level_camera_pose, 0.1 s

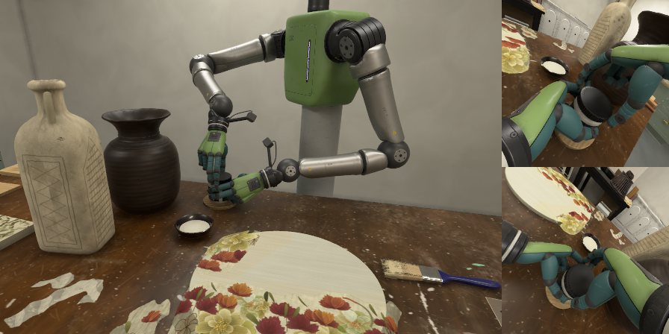R -96 363 900, 0 100 0, -18 0 -98, 75, tips 15 -1 124, 23 96 124, 6 84 125, -10 40 66, -22 39 60. L -94 405 904, -80 39 45, 49 0 87, 63, tips 15 -8 124, 24 -84 125, 6 -86 126, -10 -43 56, -22 -42 51. Camera 452, 0 35 94, 100 -1 0
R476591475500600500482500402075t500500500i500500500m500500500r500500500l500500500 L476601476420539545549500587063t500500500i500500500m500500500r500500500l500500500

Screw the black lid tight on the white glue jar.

R476591475501600501481501402060i501491501m500501500r500499499 L476601476420539546550500587048t502467495i499517498m499517497r500501500l501500500
